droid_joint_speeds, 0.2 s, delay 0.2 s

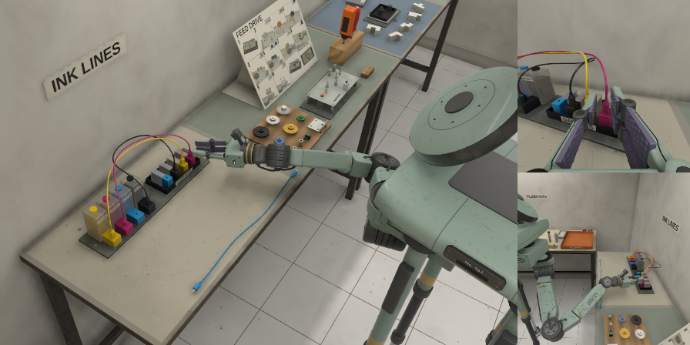R joints 65 70 -83 126 -152 38 49, 826 104 90, 86 49 -15, 50 -87 -3, 22. Torso joints 592. Base. Camera -79 922 1192, 45 -56 -70, -74 -67 6

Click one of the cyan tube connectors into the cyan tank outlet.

[0.15, 0.93, -0.41, -0.22, 1.53, -1.28, -0.27, 0.82, 0.004, 0.000, 0.000, 0.00]
